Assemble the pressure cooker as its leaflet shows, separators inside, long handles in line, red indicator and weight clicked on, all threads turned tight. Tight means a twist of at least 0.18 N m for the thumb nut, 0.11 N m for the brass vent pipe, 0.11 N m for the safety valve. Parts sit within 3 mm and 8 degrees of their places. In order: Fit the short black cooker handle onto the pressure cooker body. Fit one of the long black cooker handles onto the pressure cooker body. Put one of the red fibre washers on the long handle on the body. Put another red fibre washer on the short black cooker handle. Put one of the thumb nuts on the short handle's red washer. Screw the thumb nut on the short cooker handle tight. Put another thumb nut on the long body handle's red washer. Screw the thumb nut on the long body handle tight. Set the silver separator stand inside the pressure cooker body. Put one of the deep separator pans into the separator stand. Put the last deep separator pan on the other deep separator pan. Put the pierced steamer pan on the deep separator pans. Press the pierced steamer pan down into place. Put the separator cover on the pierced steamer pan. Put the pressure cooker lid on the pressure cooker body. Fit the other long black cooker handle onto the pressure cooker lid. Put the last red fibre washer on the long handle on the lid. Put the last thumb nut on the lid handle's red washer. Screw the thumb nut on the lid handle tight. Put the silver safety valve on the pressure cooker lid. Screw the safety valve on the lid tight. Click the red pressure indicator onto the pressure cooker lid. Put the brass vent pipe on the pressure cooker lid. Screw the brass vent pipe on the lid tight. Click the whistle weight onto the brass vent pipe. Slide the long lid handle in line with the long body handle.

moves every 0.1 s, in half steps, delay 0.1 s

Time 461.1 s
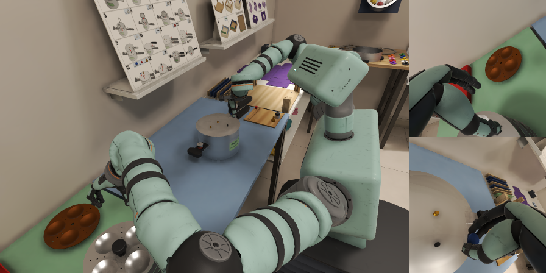C535 R519629472501600501477499597017t514525604i520554605m506554605e584567490 L432622353500600500599500490059t512496604i518425605m503424605e493577285

R429500478498430501500
R434498484497434503500
R441498488497440503500
R456498494499458504500
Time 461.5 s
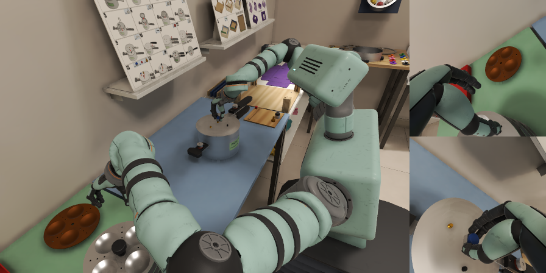C535 R503629467502600500432501573017t514525604i520554605m506554605e580571491 L432622353500600500599500490059t512496604i518425605m503424605e493577285

R473498499499474504500
R489498501
R499496502t500509498i499495499m499495499
R502496501499500502500t500507498i500496499m499496499
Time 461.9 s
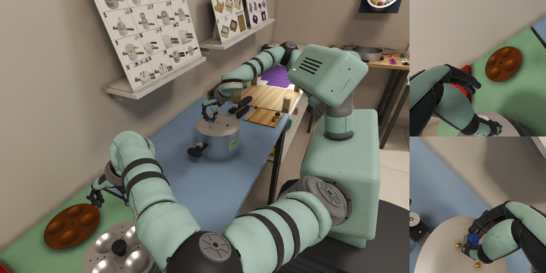C535 R498629466500600500420500560017t514525604i520554605m506554605e580573492 L432622353500600500599500490059t512496604i518425605m503424605e493577285

hold
R502500501m500496498
R501508502i499497499
R503518503
